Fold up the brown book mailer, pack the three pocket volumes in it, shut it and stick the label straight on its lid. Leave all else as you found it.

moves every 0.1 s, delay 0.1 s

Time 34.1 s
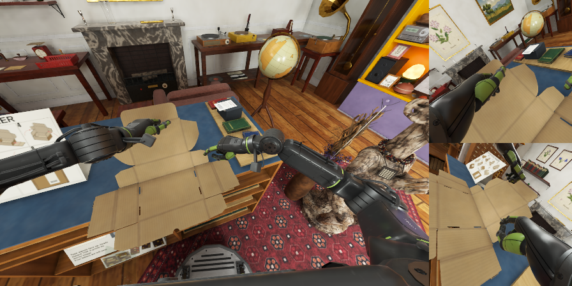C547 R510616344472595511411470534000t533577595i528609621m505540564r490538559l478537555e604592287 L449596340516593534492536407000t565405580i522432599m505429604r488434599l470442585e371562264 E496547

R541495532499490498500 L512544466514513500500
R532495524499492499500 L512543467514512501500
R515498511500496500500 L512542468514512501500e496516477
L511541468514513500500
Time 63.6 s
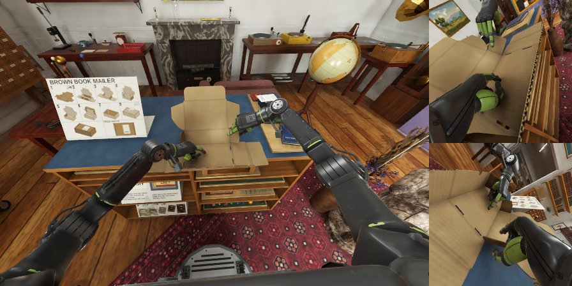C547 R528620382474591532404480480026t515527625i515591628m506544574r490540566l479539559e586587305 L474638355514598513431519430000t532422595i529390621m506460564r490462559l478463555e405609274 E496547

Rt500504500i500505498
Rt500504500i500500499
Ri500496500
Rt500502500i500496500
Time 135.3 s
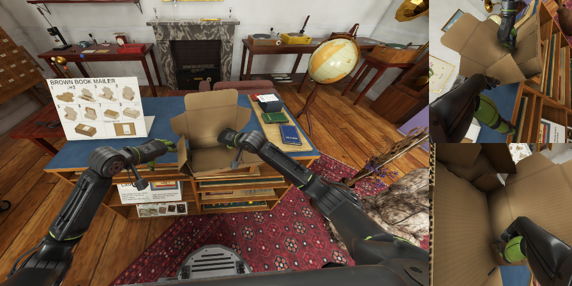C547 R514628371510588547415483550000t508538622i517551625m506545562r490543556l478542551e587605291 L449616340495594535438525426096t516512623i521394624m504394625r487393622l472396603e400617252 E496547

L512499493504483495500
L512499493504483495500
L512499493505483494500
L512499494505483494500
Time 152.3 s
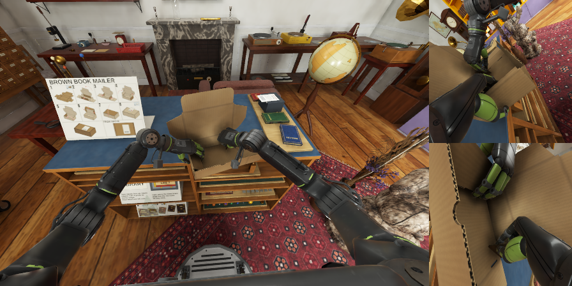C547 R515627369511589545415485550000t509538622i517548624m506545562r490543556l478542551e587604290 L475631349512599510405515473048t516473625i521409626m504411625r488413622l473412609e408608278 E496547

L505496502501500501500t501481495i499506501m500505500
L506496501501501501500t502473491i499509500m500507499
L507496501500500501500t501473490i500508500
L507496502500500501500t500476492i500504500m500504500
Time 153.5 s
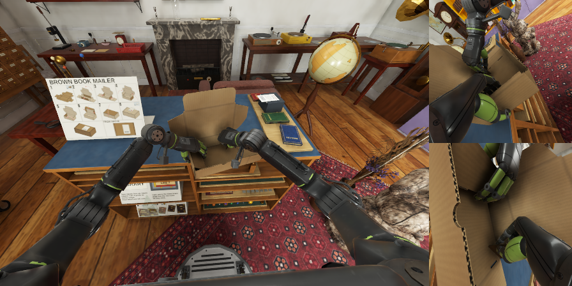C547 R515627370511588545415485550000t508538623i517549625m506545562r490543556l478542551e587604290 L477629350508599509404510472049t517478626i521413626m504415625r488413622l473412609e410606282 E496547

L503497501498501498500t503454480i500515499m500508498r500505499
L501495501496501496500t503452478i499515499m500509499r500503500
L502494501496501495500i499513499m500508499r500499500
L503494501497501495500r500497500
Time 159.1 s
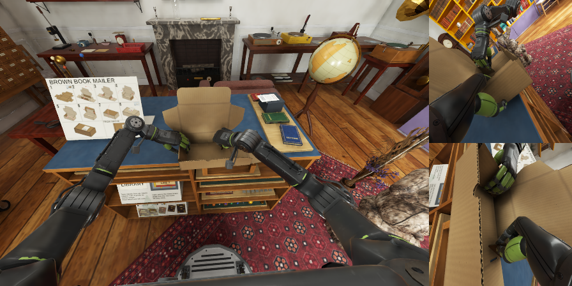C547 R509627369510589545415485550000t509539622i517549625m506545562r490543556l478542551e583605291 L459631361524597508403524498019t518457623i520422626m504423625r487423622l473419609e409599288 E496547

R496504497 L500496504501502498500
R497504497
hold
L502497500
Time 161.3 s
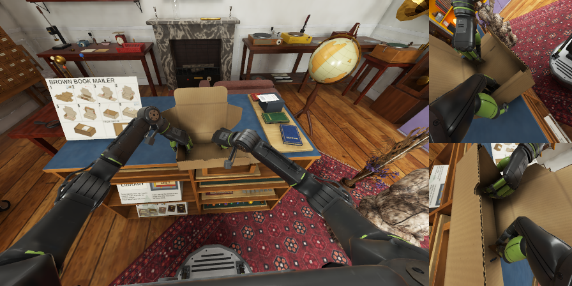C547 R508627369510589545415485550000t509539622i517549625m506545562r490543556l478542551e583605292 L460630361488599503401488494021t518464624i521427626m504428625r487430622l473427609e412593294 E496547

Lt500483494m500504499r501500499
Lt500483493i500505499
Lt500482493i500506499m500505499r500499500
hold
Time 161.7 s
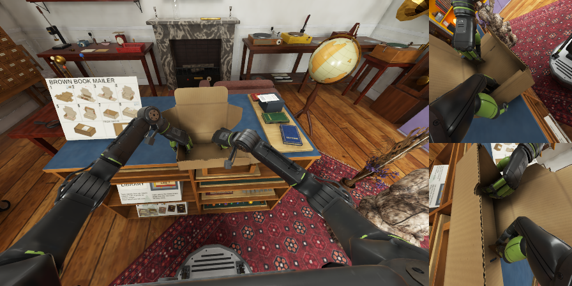C547 R508627369510589545415485550000t509539622i517549625m506545562r490543556l478542551e583605292 L460630361488599503401488494020t518463624i521427626m504428625r488430621l473427609e412593294 E496547

Lt500482493
Rt516540475i508468480 Lt500481492m501505498r500499500
Li499506499
Lt500480492i499507499m501506498
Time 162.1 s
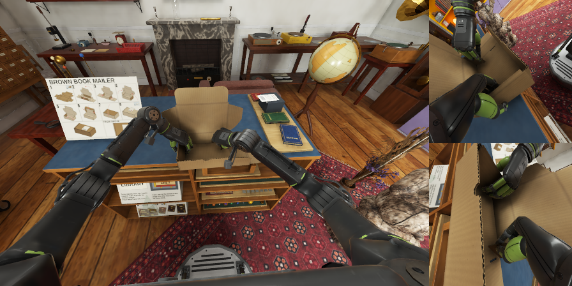C547 R508627369510589545415485550000t509539622i517549625m506545562r490543556l478542551e583605292 L460630361488599503401488494018t518462623i521428626m504429625r487429621l473427609e412593294 E496547

hold
Lt500480492
Lm500506498
Lt500481491i500508498
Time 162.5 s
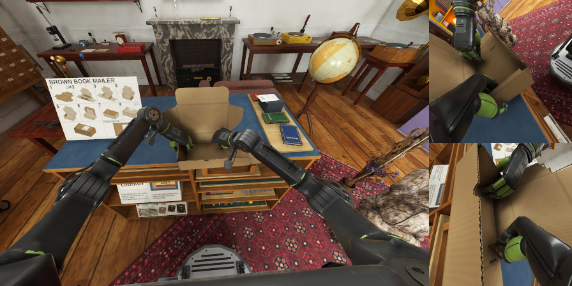C547 R508627369510589545415485550000t510539622i517549625m506545562r490543556l478542551e583605292 L460630361488599503401488494017t518461623i520428626m505429625r487428621l473427609e412593294 E496547

Lm499507498
L502500500
Lt501481492
hold
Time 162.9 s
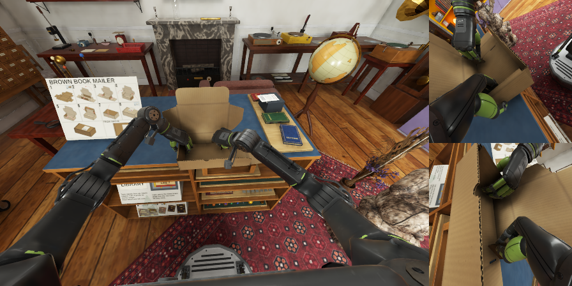C547 R508627369510589545415485550000t510539622i517549625m506545562r490543556l478542551e583605292 L460630361488599503401488494016t518461623i520428625m504429625r487428621l473427609e412593294 E496547

hold
Li500508498m501507498
hold
Lm501508498
Lt501480492i500508499
hold
Li500508499
Lt501480492
Lm500508497
hold
Lm499508497
hold
Lt499487495i500511498m500505499r500507500l500506500
L502500498t500476489i500517496m501508498
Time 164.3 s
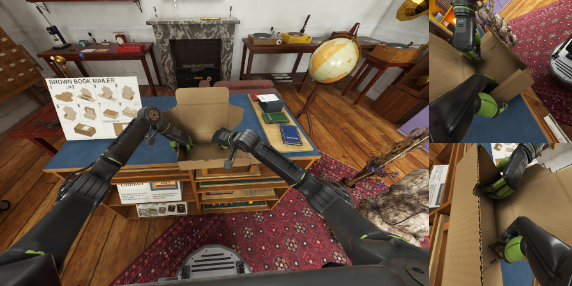C547 R508627369510589545415485550000t510539622i517549625m506545562r490543556l478542551e583605292 L460630361488599503401488494016t518461624i521429626m504430625r487430621l473429609e412593294 E496547

L503501497500499499500t503464479i499524492m501511496
L503501496t503463477r501505498
L503501496500499499500t503464478i499522492m500510496r501506498l500502500
L503500496500499498500t503467480
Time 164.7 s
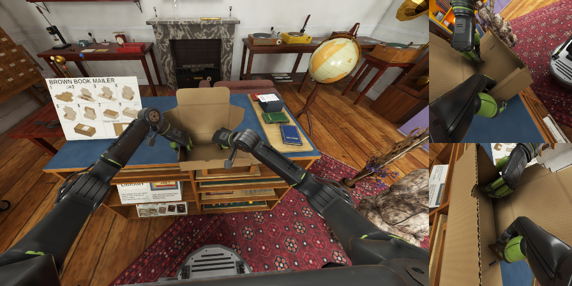C547 R509627369511589545415485550000t510539622i517550625m506545562r490543556l478542551e583605292 L460631360488599503401488493009t518457622i521433625m504433624r488434621l473433609e412594293 E496547

Rt514540475 L503500497r500505499
L502500498501499496500
L500500499502499494500
L499499500502500494500
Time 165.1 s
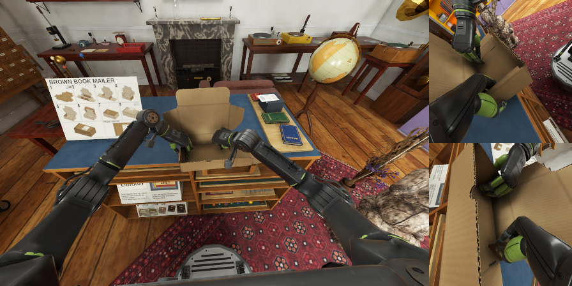C547 R509627369511589545415485550000t510539622i517550625m506545562r490543556l478542551e583605292 L460631359493600503401493492008t518456622i521433625m504433624r487434621l473434609e410596291 E496547

L499499500501500494500
L500499499501500494500
L500500499502500493500t503469482r501506498
L499499500502500493500
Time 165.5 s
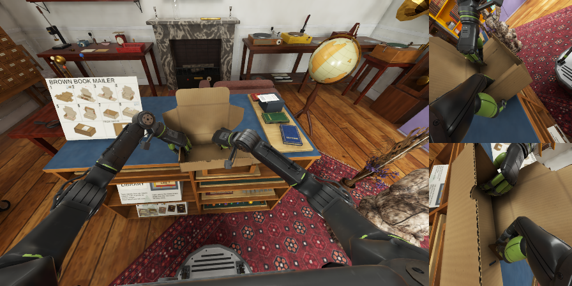C547 R509627369510589545415485550000t510539622i517550625m506545562r490543556l478542551e583605292 L460631359501600505400501492007t518456621i521433625m504433624r487434622l473434609e409597289 E496547

L499499500502500494500
L499499500502500494500i499522492l500502500
L499499499502500493500
L499499500501499493500
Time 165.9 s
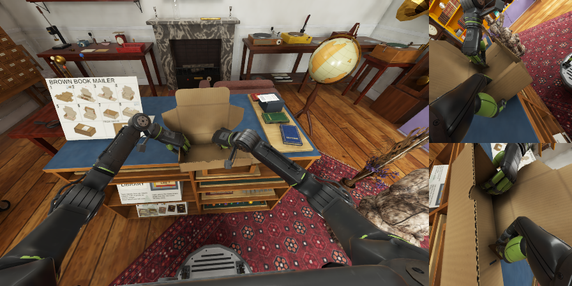C547 R508627369510589545415485550000t510539622i517550625m506545562r490543556l478542551e583605292 L459631359509599507401509493007t518455621i520433625m504433624r488434622l473434610e408599287 E496547

L499499500501499493500
L499499500502500493500t503471483r500507498
L500499500502500494500
L500499500
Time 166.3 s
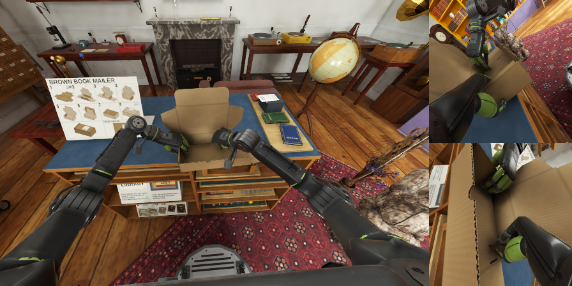C547 R508627369510589545415485550000t509539622i517550625m506545562r490543556l478542551e583605292 L459631359517598508402517494006t518455621i520433625m504433624r487434622l473434610e408600286 E496547

hold
hold
L502498499507498500500
L502498497513496502500t501478489i501518494m501507498
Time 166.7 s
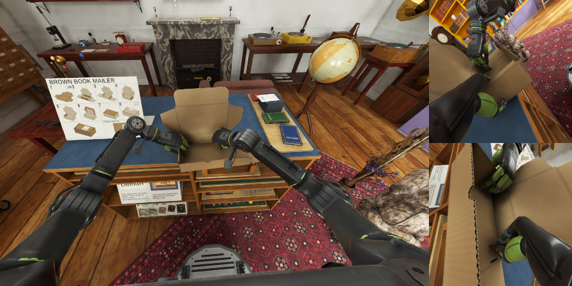C547 R508627369510589545415485550000t509539622i517550625m506545562r490543556l478542551e583605292 L459631359516598511402517494006t518455621i520433625m504433624r487434622l473434610e407601284 E496547

L502497496516496503500t500486494i501514496m501505499r501505498l500502499
L502497496517496503500t499491497i500510497m500504499
L502498496517497503500t498493498i500508498m500502499r501504499l500501500
L501499496516497503500t498493497i500506498m500501499r500502499
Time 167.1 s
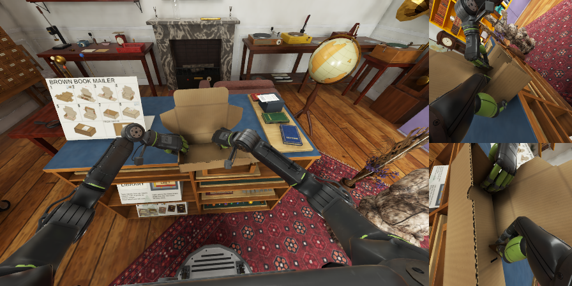C547 R508627369510589545415485550000t509539622i517550625m506545562r490543556l478542551e583605292 L459630358510594534401513493010t518459623i521434625m504434625r488435621l473435609e402605276 E496547

L501499496516497504500t498493498i500504499m500499500r500501500
L501499496516497504500t498494498i500503499
L502499495516497504500t498494498l500499500
L501500496514497504500
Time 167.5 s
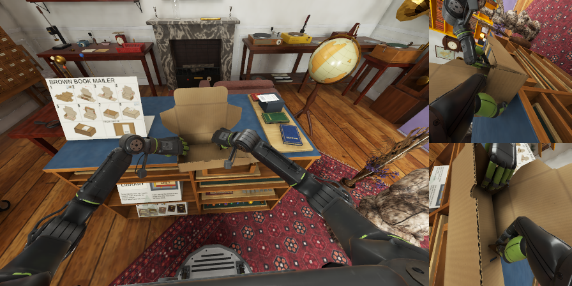C547 R508627369510589545415485550000t509539622i517549625m506545562r490543556l478542551e583605292 L459629358503584554401509491013t517461624i521433625m504433625r487435622l473435609e399608268 E496547

L501503497509498502500t499493498i500503500
L501506499m500501500l500501500
L501508500
L501508500t499492497i499504499
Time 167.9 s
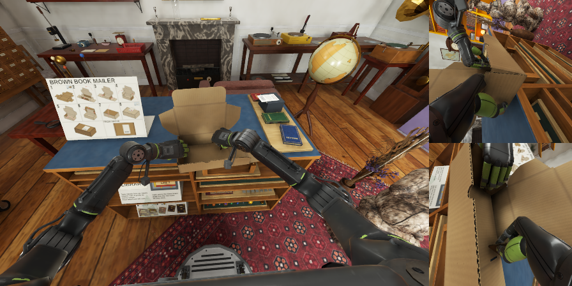C547 R508627369510589545414485550000t509539622i517549625m506545562r490543556l478542551e582605292 L459630358500579561401508490013t517462624i522433626m504433625r487435621l473435609e399610265 E496547

L500511499l500501500
L500513499500501501500
L500516499t500492498
L500518500
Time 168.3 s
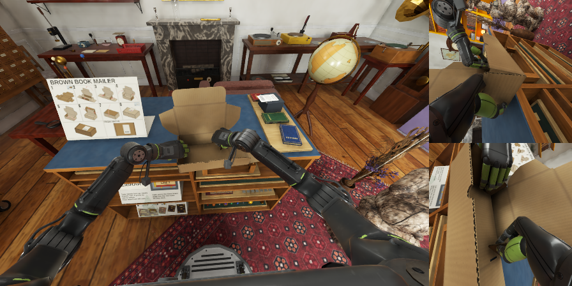C547 R508627369510589545415485550000t509539622i517549625m506545562r490543556l478542551e582605293 L459631358500579561401508490013t516462624i521435625m504434625r487436621l473436609e398610266 E496547

Li500503499
Lt501491497
hold
hold
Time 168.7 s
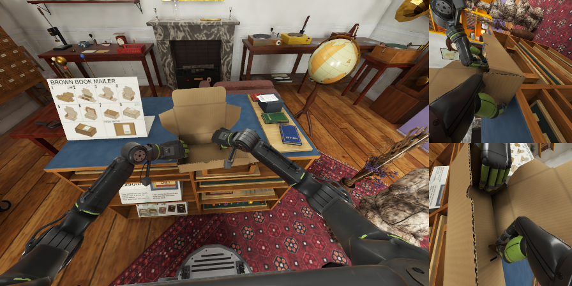C547 R508627369510589545415484550000t509539622i517549625m506545562r490543556l478542551e582605293 L459631358500580560401508490013t514463624i521436625m504434625r487436621l473436609e399610266 E496547

L499512500t503481493i500507498m500503499r500502500
L499508500t505468485i500514496m500507498r500503499
L499504501t507460477i500519493m500509496r500505499l500501500
L500500500
L501499499503503498500t506461477m500505498r500503499l500503499
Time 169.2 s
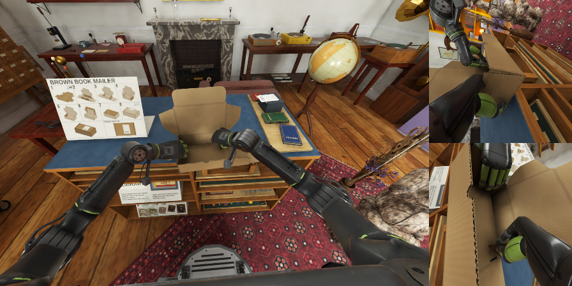C547 R508627369510589545415485550000t509539622i517549625m506545562r490543556l478542551e582605293 L458631358498580559401506489004t515459623i522441624m504440622r487439621l473437609e399610266 E496547

L501498499503504496500m500504499r501504499
L501497498502504495500t505461477i498514494l500501500
L501497498502504495500
L501497498503505495500
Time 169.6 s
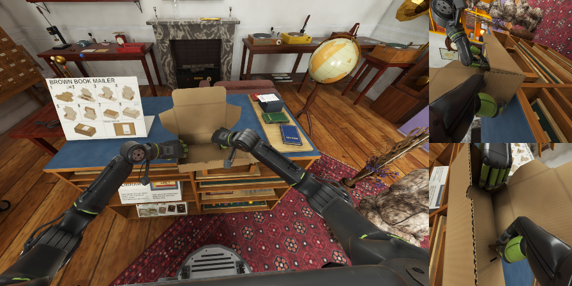C547 R508626369510589545415484550000t509539622i517549625m506545562r490543556l478542551e582605292 L458631358501580560401508491003t515460624i522441624m504440623r488440621l473438609e398609265 E496547

L501496498503505495500
L501496499502504495500
L501496500502503495500
L501497500502503496500
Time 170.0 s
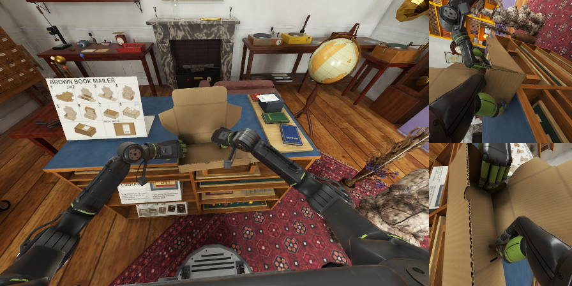C547 R508626369510589545415484550000t509539622i517549625m506545562r490543556l478542551e582605292 L459630357507579560401513495003t516459624i521441624m504440623r488440621l473438609e397609264 E496547

Lt504462477
hold
Lr500505498
L502498499502501499500t503464479i499513494r500504498
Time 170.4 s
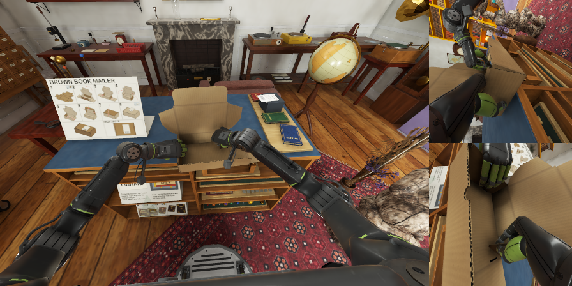C547 R508626369510589545415484550000t509539622i517549625m506545562r490543556l478542551e582605292 L458630358509579560401514496004t515459624i521441624m504440623r488440621l473437609e397609264 E496547

L502501499502499501500t502470485i499509497m500502499r500503499
L502503499501498503500t501475488i499507498m500500499
L503505499501497504500t500478490i500505498r500502499
L503505499501497504500t500481492
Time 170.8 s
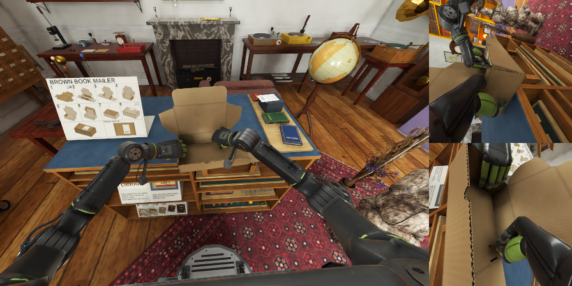C547 R508626369510589545415484550000t509539622i517549625m506545562r490543556l478542551e583605293 L459630358504580560401510493004t515458623i521439625m504438623r488439621l473437609e398609265 E496547

L502507499501497504500t499483493i500506498m500501500
L502509499t499485494i499506498
L502512499501498503500t499486494i499505498r500502499
L502515500t499487495m500501500l501500500
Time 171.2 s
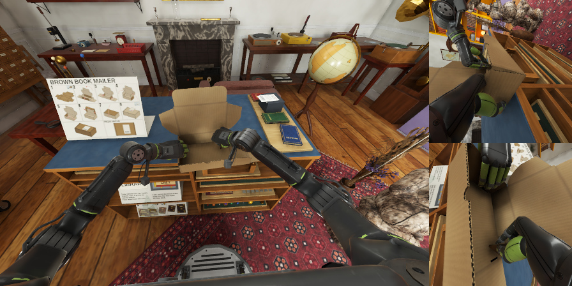C547 R508626369510589545415484550000t509539622i517549625m506545562r490543556l478542551e583605293 L459631358501579561401508491005t515458624i521439624m504438624r488438621l473437609e398610266 E496547

L502517500500498503500i500504499
L501519500500498504500t502486494m500499500r500500501l499500500
Ll499500500
hold
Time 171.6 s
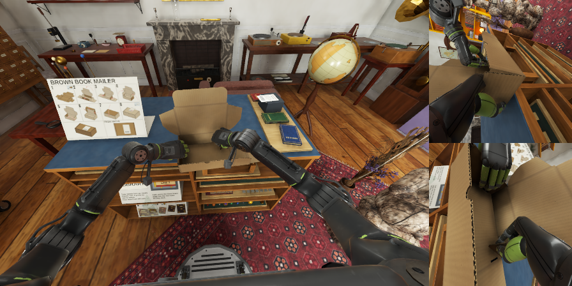C547 R508627369510589545415484550000t509539622i517549625m506545562r490543556l478542551e582605293 L459631358497580560401506488005t514459623i521440624m504437624r487438622l473437609e399610267 E496547

Lt503486495r500502499
hold
Lt503487495i500502499
L500518499t503489496r500501500
L501519499t503490497i500501500m500499501
L501520499t502491497
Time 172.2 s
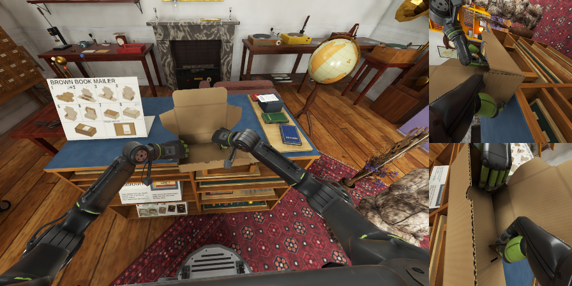C547 R508627369510589545415484550000t509539622i517549625m506545562r490543556l478542551e582605293 L459632359497580560401506488006t513460623i521440624m504437624r487439621l473437609e399610267 E496547

L501521500i500500501
L501522500t503491497m500499500
L501522500
Li500500499
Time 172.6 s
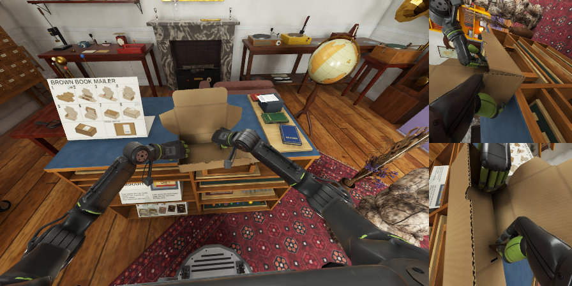C546 R508626370510589545415484550000t509539622i517549625m506545562r490543556l478542551e582605294 L459632359497580560401506488009t513462624i521439625m504436624r487439621l473437609e399610267 E496547

Lt503490497
hold
hold
L500516500501502501500
L499511500502502499500
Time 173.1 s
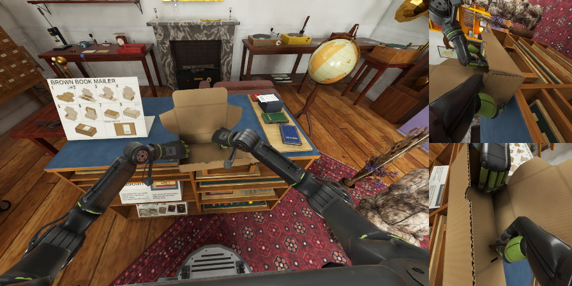C546 R508626369510589545415484550000t509539622i517549625m506545562r490543556l478542551e582605294 L460632359497580560401506488010t512462624i521439624m504435624r487439621l473437609e399610267 E496547

L499506500502503499500
L499502499502503499500t503489497
L499498499502503498500t502488497
L499494499502503497500t500488496
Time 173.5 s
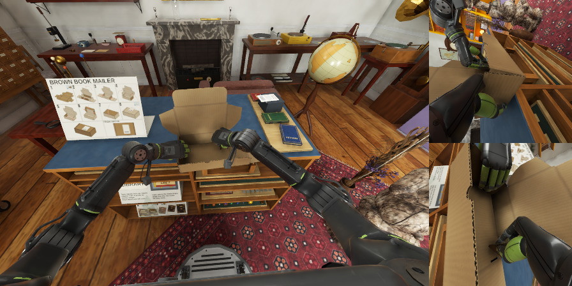C547 R508627369510589545415485550000t509539622i517549625m506545562r490543556l478542551e582605292 L460631358500580560401508490012t515464625i521438624m504435624r487439621l473437609e398609266 E496547

L499494502
L500497505t498487496
L500499507t497486496
L500500508
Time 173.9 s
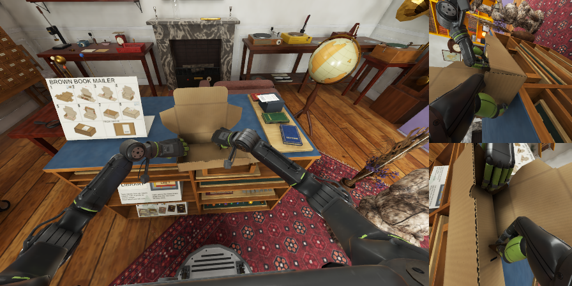C547 R508627369510589545415485550000t509539622i517549625m506545562r490543556l478542551e583605292 L459630360503580561401509492012t516464625i521438624m504435624r487439622l473437609e399608267 E496547

L501504505
L501507501t501487496
L501508499
L502508499
